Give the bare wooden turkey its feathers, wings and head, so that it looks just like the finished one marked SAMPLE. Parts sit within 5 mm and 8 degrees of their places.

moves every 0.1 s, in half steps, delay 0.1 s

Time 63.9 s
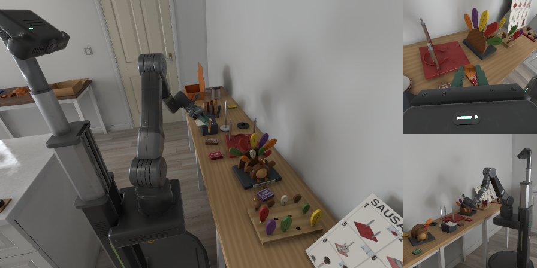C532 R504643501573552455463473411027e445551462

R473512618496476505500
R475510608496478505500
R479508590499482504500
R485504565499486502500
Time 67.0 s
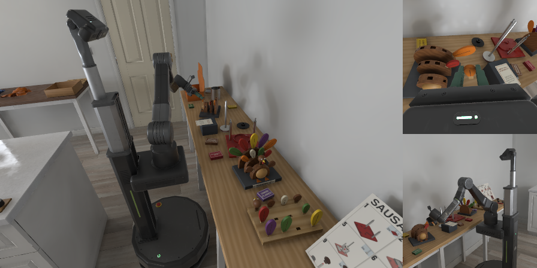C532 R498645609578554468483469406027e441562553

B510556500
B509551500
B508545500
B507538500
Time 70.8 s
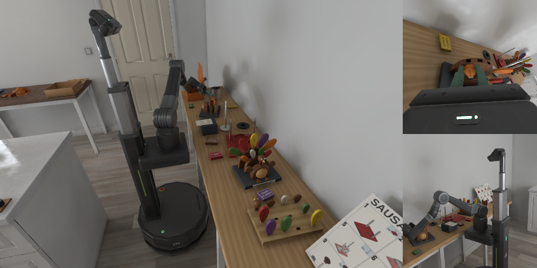C532 R518658641574540446487429430027e454584600

R499504491
hold
hold
R499498497
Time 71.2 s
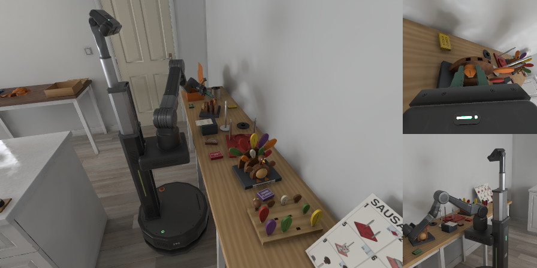C532 R518659640574540446487430430027e454583600

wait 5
R501500498500500500512
hold
hold
hold
hold
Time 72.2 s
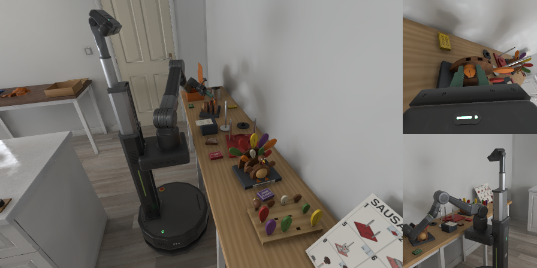C532 R518659640574540446487429430038e454584600

hold
R490492505
R471482517
R460474518
R459468502503502503500
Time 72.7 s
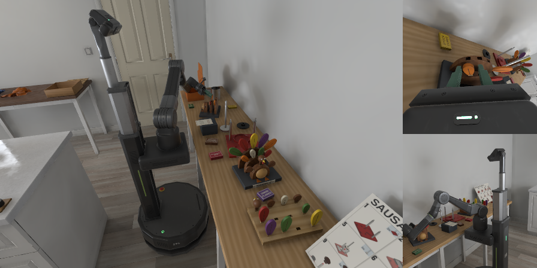C532 R515658642574540446487429430039e452584600

R470464470504504506500
R484460431508504507500
R499460400509506510500
R510462383511506512500
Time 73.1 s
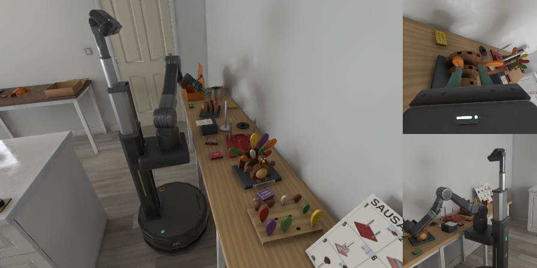C532 R509649634571546446489432427039e449568590

R516466378511506512500
R516466376511506512500
R518468377509506512500
R519468375509506512500
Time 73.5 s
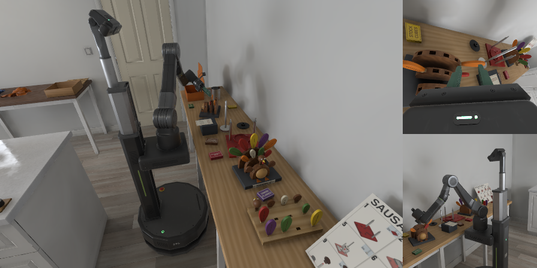C532 R512642607564556448492437423039e452548570

R518468377511504510500
R516468376511504510500
R519470375509504510500
R519472375509502510500
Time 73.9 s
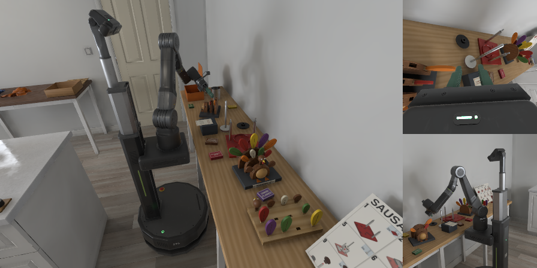C532 R516635580558565451494443418039e452534545

R518474377509502510500
R520476378507502509500
R521478376507502509500
R521480374508500507500
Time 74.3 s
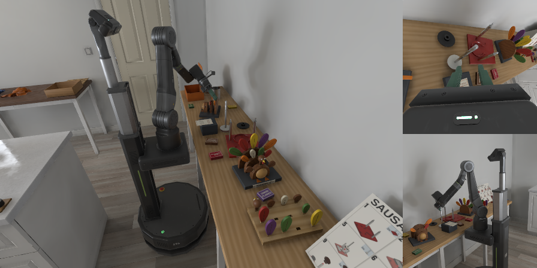C532 R520630553552572455497448414039e448527521

R523482375509500505500
R523482376509500505500
R524484377509500505500
R524488377509498505500
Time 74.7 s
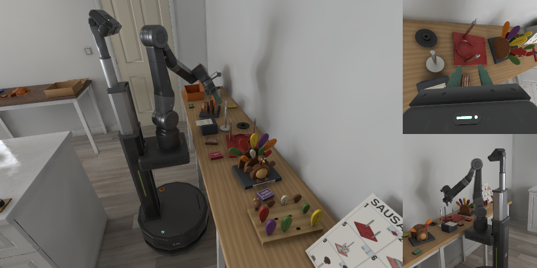C532 R525626525549578461500455411039e438526503

R525490375508498503500
R527490376508498503500
R527494376508498503500
R529496377506498500500
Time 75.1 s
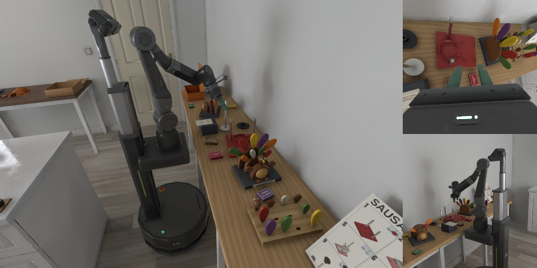C532 R530625498546582468503462408039e429526501

R529498377506498500500
R530500375506496500500
R530502373507496498500
R530504373507498498500
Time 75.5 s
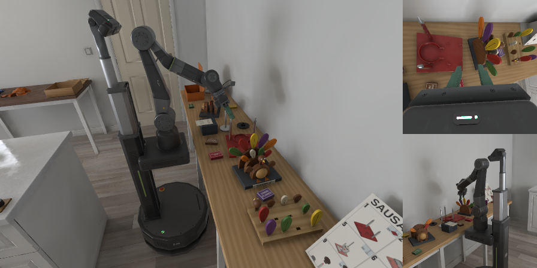C532 R536625471547585475506468405039e436526505

R528506374507498498500
R528510374508496496500
R528512374508496496500
R528514374508496494500
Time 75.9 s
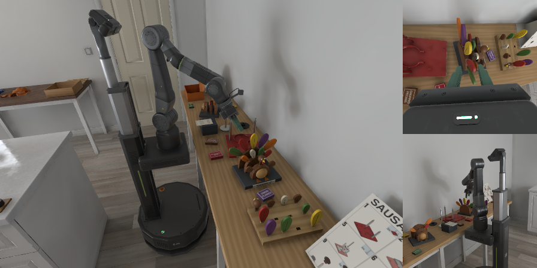C532 R541627444550585482508475404039e452527499

R528516374508496494500
R527518376508496494500
R526518378509496493500
R524520379509496493500
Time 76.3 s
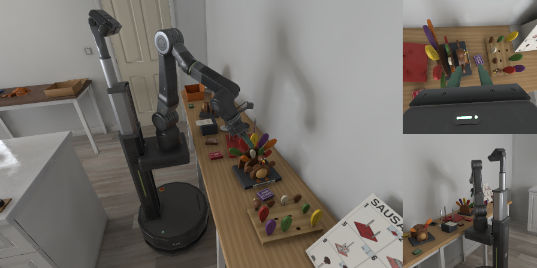C532 R548631416554584490511481402039e468532480

R523522381509496493500
R523522381510496491500
R523522381510496491500
R523522381510496491500
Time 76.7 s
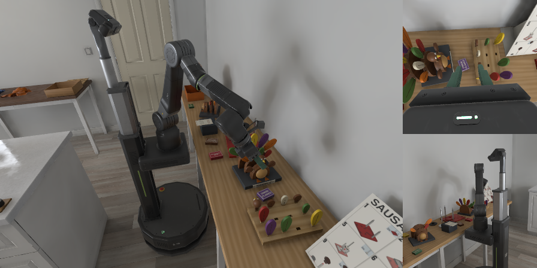C532 R553636389559581499513489402039e478544458

R524528383510496489500
R522536389510496489500
R520544403510498491500
R519554422508498490500
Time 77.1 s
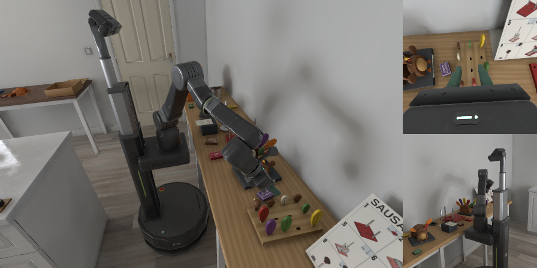C532 R558643364564576507516496401039e485564436

R515558446507498492500
R509552469504500495500
R506536489501500496500
R501516498
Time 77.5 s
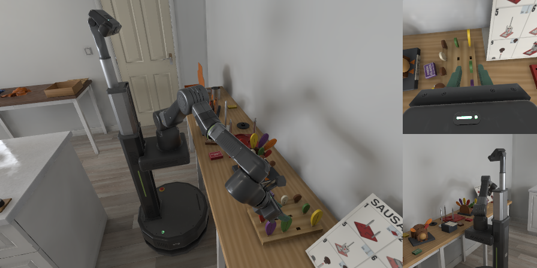C532 R561655353568573512517500402039e487577426

hold
hold
hold
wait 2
R498496506
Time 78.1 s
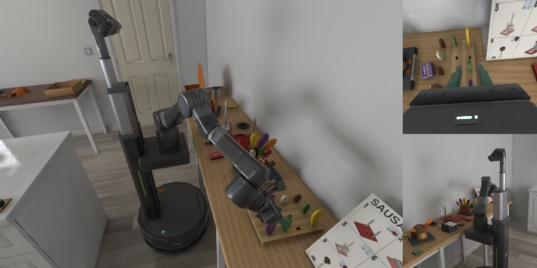C532 R561657353568572512517500402039e487577426

hold
hold
hold
R506516502501502498481
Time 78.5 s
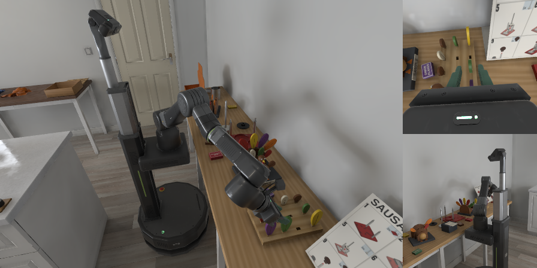C532 R561656353568572512517500402039e487577426

R514534503
R520542505
R523540508
R519532507
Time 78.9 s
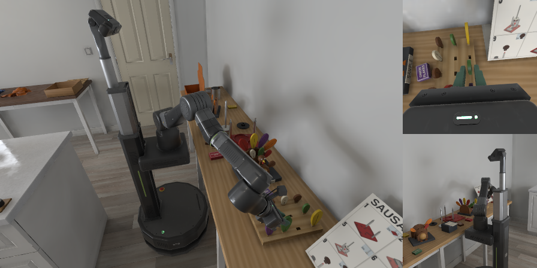C532 R565665354569572511517500401020e490581425

R513526505
R506514502
hold
R499498502
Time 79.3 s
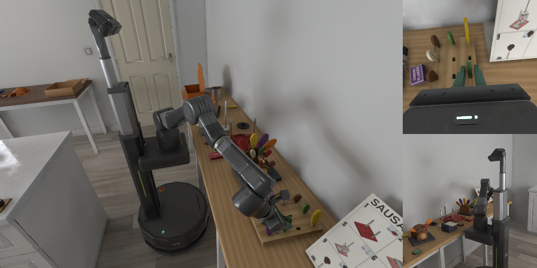C532 R567669354569572511516500401020e492584424

hold
R499498502500500500480
hold
hold
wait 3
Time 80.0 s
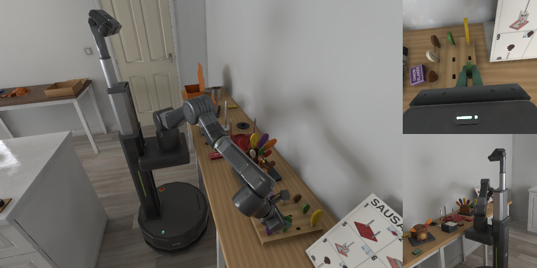C532 R568669354569572511516500401008e492584424

R497494501
R497474501
R499450504
R497430516499496502500
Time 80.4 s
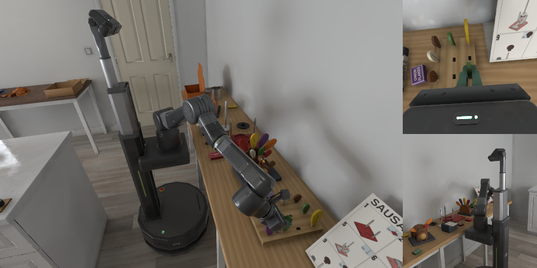C532 R567665354569572511516500401008e491581425

R496422530497494503500
R495422551494492504500
R494424572494490506500
R493430593495488509500
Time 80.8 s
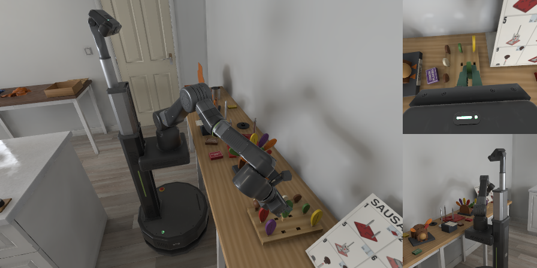C532 R567649362566574512521498402008e489567435

R490436605495488509500
R490442613493488508500
R490444617493486508500
R490446617493486508500
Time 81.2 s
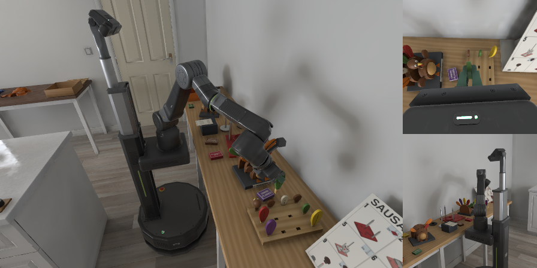C532 R565635385561578514530494405008e484550454

R489446615493488508500
R488448617493488508500
R488450619493486508500
R488452619493486508500
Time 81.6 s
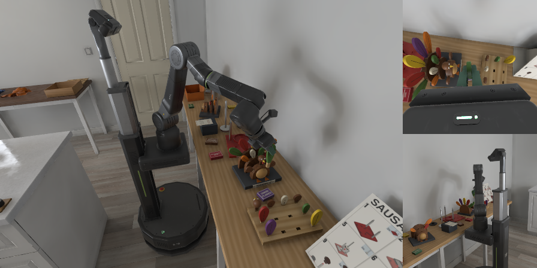C532 R563624411554583515539490408008e476537473

R488454619493488508500
R487458621493488508500
R486462622493486508500
R484464622495486509500
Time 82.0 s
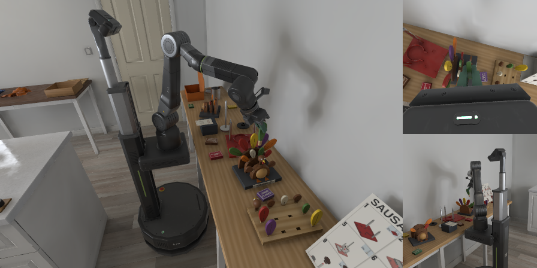C532 R560615437548587514548488413008e466530489

R484466624495488509500
R484470624493488508500
R484474624493486508500
R483480626493486508500
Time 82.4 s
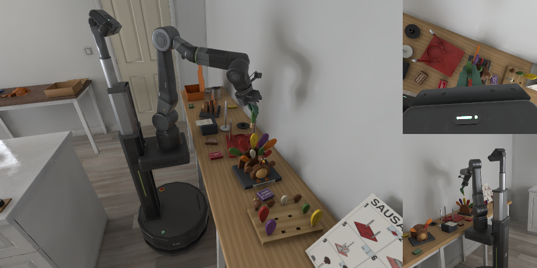C532 R557608464541590514557486419008e454527500

R481482625494488506500
R481486625494488506500
R481490625493486508500
R481494625495486509500
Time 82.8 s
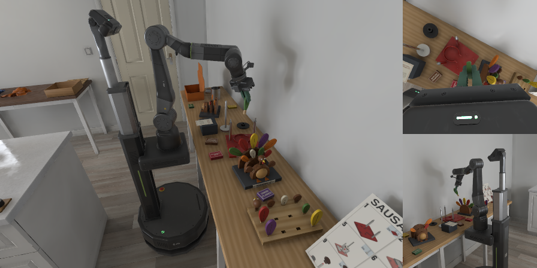C532 R553605491535593511565485426008e445526505

R479496624495486509500
R479500626495486509500
R479504626495488507500
R481508625494488506500
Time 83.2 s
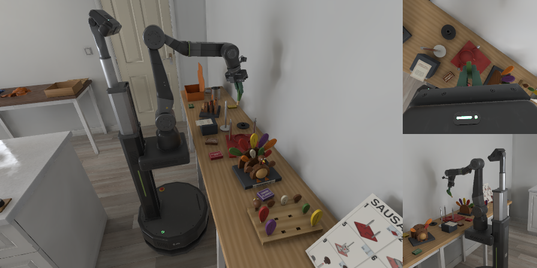C532 R549604519528596509573485433008e443526506

R481510625493486508500
R483516626495486509500
R484520624495488509500
R482522623495488509500
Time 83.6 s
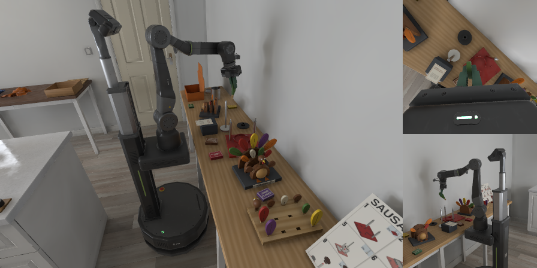C532 R545606543522597506579486441008e448526509

R482526623495486509500
R484530622495486509500
R485532620493486508500
R485536620493486508500
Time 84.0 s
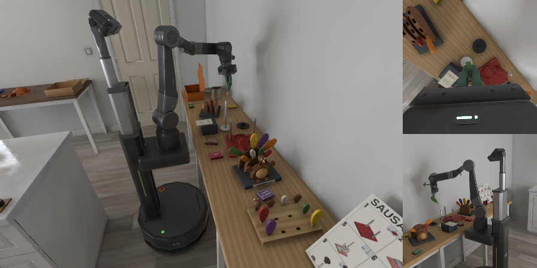C532 R541613573515599502586488451008e459529525

R483538619495488509500
R484542617495488509500
R485544615495486509500
R485546615495486509500
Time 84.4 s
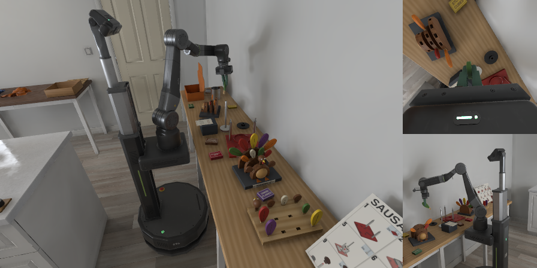C532 R538621600509600498591491460008e468537544

R485546614495488507500
R485544614494488506500
R485544614493486508500
R484548611495486509500
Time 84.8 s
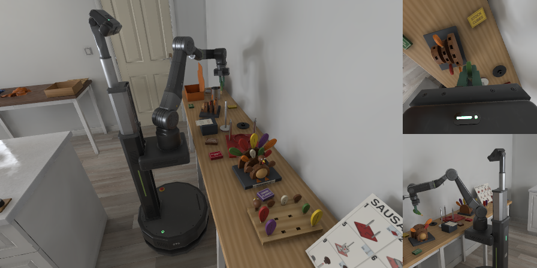C532 R534631625504600492595494469008e474551565

R483552607495488509500
R481554595495488507500
R482554581496490505500
R485546554497494503500
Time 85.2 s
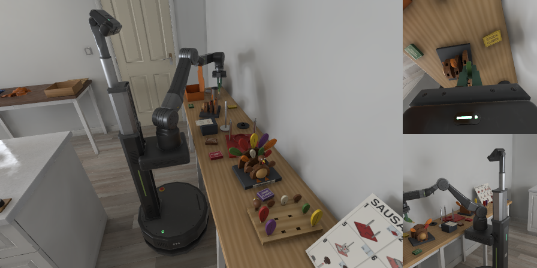C532 R531643648499599488598499479008e478570584

R487536531499496502500
R493518513
R497504501
hold
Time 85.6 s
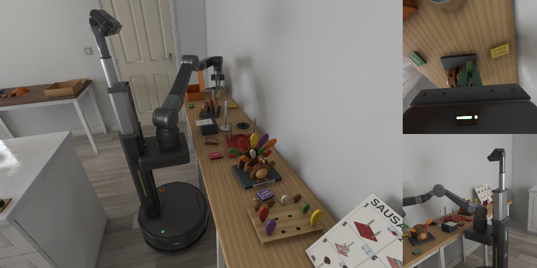C532 R529650655498599487598500481008e478575588

hold
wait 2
R498498495
hold
hold
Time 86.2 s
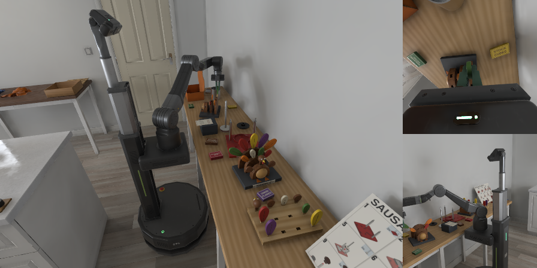C532 R529650655498599487598500481008e478575587

hold
R498500495
R497502490498500499500
R496502488
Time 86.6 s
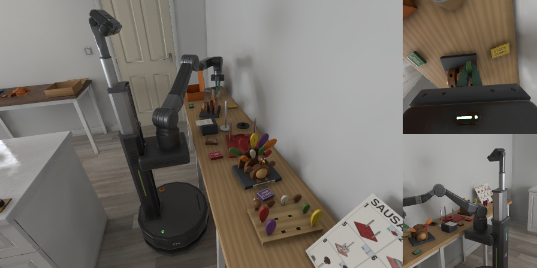C532 R529651654498599486598500481008e478575587

R496502488500498500500
R498504489
R498504489
R498504489
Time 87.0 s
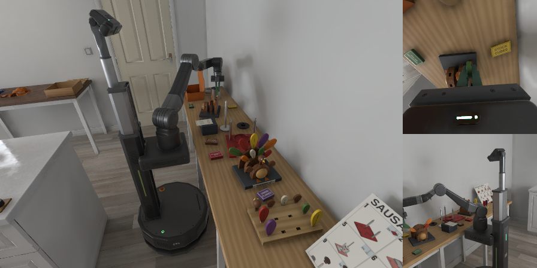C532 R528652652498599487598500482008e477573586

R496504486
R495506483
R496504486
R498504489
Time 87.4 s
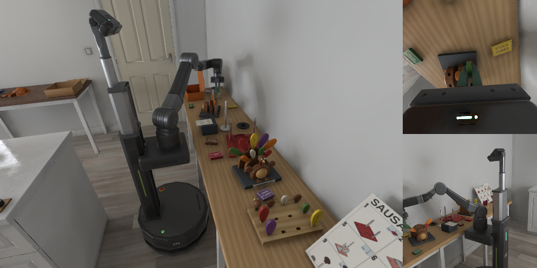C532 R528653650498599487598500482008e477571585

R498504489
R498504489
R497502490
hold
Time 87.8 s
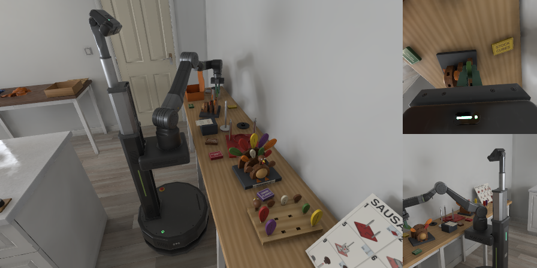C532 R528655648498599487598500482008e477570584

hold
R499498497
hold
hold
hold
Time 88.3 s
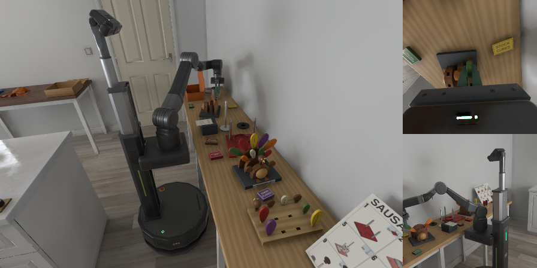C532 R528655649498599486598500482008e477570584

hold
hold
R497498497500500500511
hold
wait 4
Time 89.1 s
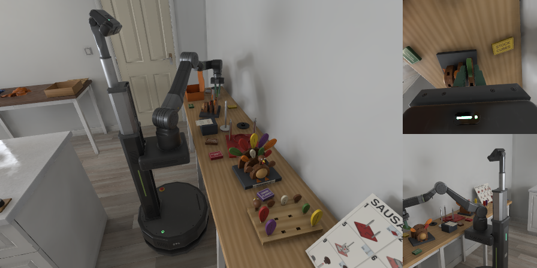C532 R528655648498599486598500482019e477570584

R500484500
R501458503
R501438496499504497500
R503430480499510496500
R504434453501516492500
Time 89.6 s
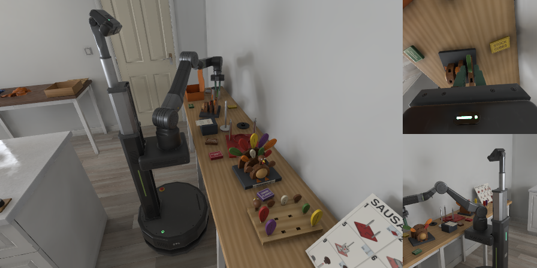C532 R528645648498599486598499480019e476567581

R508440422500520487500
R510448400499524485500
R509458384499528485500
R510466376500528483500
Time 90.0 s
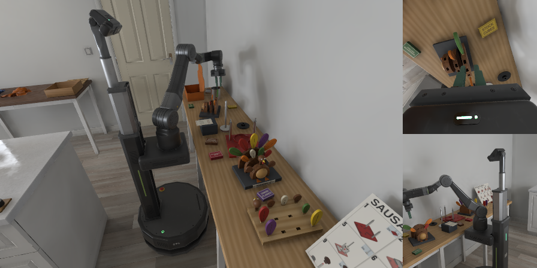C532 R530633630506599486593490464019e472550565

R511470372500528483500
R511472372500528483500
R511472372500528483500
R509474372500528483500
